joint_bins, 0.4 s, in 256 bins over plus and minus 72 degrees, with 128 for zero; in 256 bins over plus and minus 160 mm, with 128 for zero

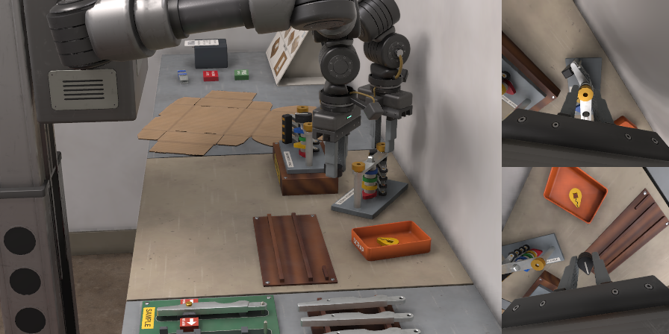R joints 102 16 -114 103 -68 7 31, 499 -127 137, -1 0 -100, -58 -82 0, 26. L joints 99 -5 -128 58 -60 27 18, 627 57 113, 0 0 -100, 65 -76 0, 26. Torso joints 757. Base. Camera 269 -1597 730, 4 93 -37, 100 -5 -2

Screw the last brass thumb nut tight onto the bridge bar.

128 128 128 128 128 128 128 0 128 128 128 128 128 128 128 95 128 128 128 128
